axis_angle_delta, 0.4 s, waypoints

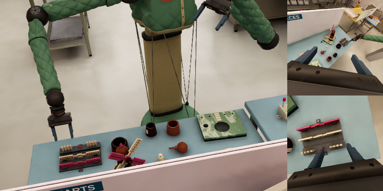R 646 -789 102, 37 -4 -93, -11 -99 0, 71. L 682 -37 597, 35 -74 -57, -85 -50 13, 110. Base. Camera 1934 -627 1269, -77 16 -61, 27 96 -8

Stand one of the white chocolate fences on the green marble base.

right position: 1.2 -0.2 -6.5; rotation: -0.64 -0.10 -0.77 0.6
left position: 0.0 0.0 0.0
base: 0.0 0.0 0.0
